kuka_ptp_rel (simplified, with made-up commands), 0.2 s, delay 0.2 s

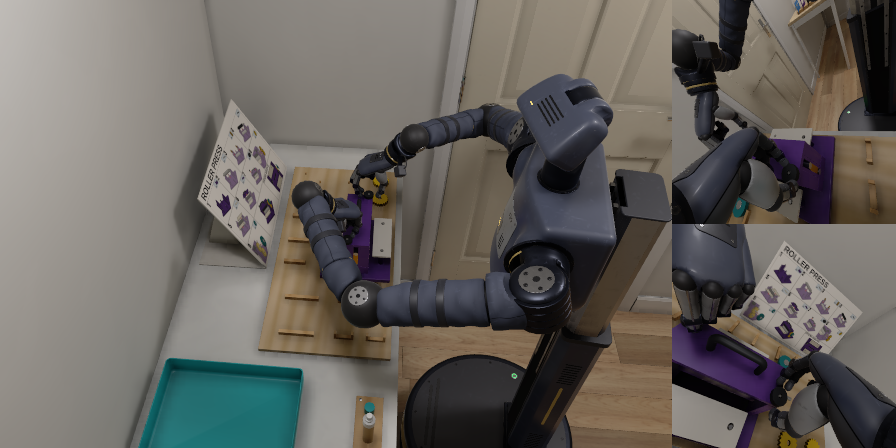R joints 22 59 -28 133 37 -84 51, 453 -261 964, 0 0 -100, 100 -2 0, 33, tips 15 23 125, 24 71 126, 6 70 125, -10 40 66, -22 39 59. L joints 72 5 -75 67 104 -84 -75, 482 -88 965, 1 -1 -100, 68 73 0, 10, tips 16 -29 124, 16 -64 125, 7 -43 66, -10 -40 59, -21 -39 53. Torso joints 735. Base. Camera 293 947 2147, 14 -67 -73, -98 -20 0

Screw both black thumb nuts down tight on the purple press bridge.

R: PTP_REL {A1 -0.08, A2 0.08, A3 0.06, A4 0.08, A5 0.02, A6 0.04, A7 0.04}
L: PTP_REL {A1 0.36, A2 -1.23, A3 -0.14, A4 -1.73, A5 -0.13, A6 -1.81, A7 -2.88}
L: GRIP(14.3)
L: SET_thumb({thumb_x 0.5, thumb_y 5.8, thumb_z 0.8})
L: SET_index({index_x 0.1, index_y -5.2, index_z 1.3})
